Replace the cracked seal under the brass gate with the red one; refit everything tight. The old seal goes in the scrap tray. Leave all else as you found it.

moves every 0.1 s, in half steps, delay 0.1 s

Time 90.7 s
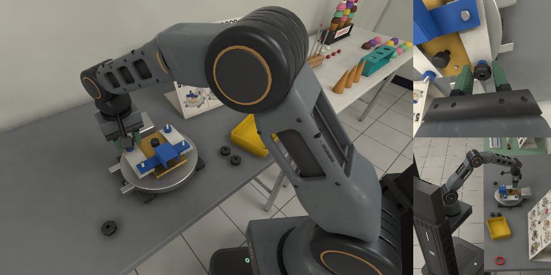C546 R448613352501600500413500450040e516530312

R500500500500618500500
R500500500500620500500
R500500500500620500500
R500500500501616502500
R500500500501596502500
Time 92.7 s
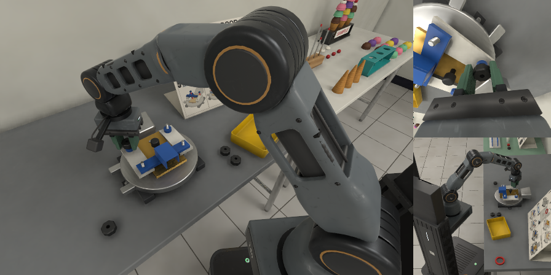C546 R448613352500600499400500492031e516530312

R500492500502382499500
R500492500500382500500
R500492500502382499500
R500492500502382499500
R500492500502382499500
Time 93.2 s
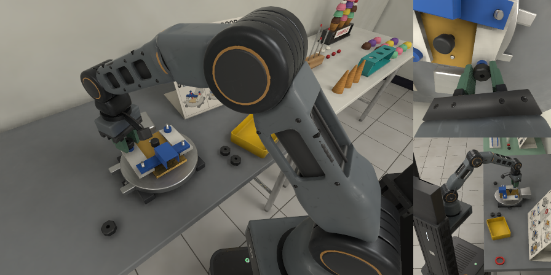C546 R448613352500600499452500412031e516530312

R500492500502382499500
R500492500500382500500
R501492502502380499500
R501492502503380501500
R501492502501382502500
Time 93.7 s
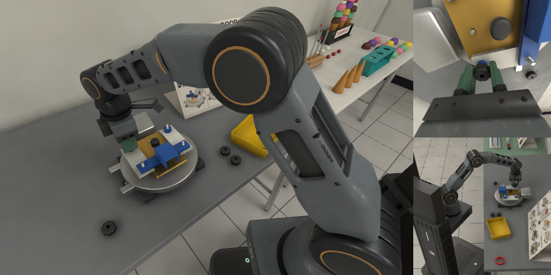C546 R448613352501600499566499425031e515530312

R501492502501382502500
R501492502501382502500
R501492502501382502500
R501492502501392502500
R500492500501430502500
